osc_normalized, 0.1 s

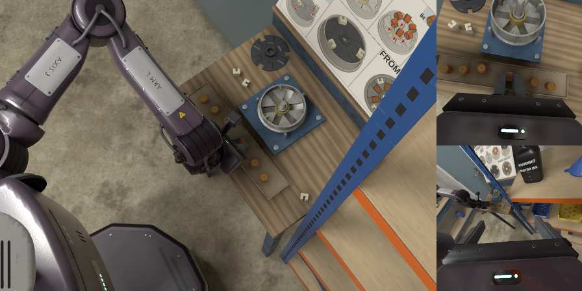R 348 -391 316, 52 69 -51, 54 -72 -43, 110. L 494 137 26, 52 12 -85, 23 -97 0, 14. Base. Camera 332 -192 1291, 9 26 -96, 89 -46 -4

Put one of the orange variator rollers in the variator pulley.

[0.000, 0.000, 0.000, 0.000, 0.000, 0.000, -1.00, 0.023, 0.000, 0.094, 0.004, 0.019, -0.028, 0.88, 0.000, 0.000, 0.000]
